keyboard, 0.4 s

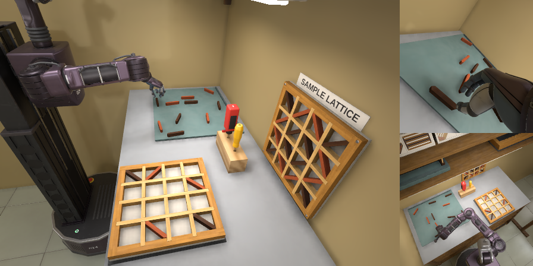R -212 537 1031, 0 100 0, 95 0 30, 19, tips 13 23 104, 20 55 105, 5 55 105, -8 34 56, -18 32 50. Base. Camera 614, 3 61 79, 100 -5 0

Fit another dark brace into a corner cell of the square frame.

> a7 f8 w16 e1 x1
